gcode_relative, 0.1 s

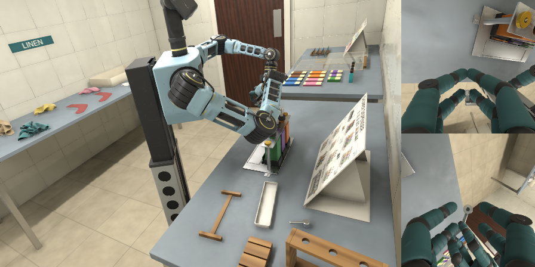R 374 193 202, -19 72 -67, -63 43 64, 31, tips 19 -23 131, 19 24 131, -19 23 131, -19 -23 131. L 431 251 179, -22 -28 -93, -28 -90 33, 0, tips 19 5 131, 19 -8 131, -19 -11 132, -19 8 132. Base. Camera 153 -1004 686, -7 89 -46, 99 -1 -17

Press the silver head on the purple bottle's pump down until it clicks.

T1 G91 G1 X-0.4 Y0.3 Z7.7 A0.0 B0.0 C0.0 S30.9
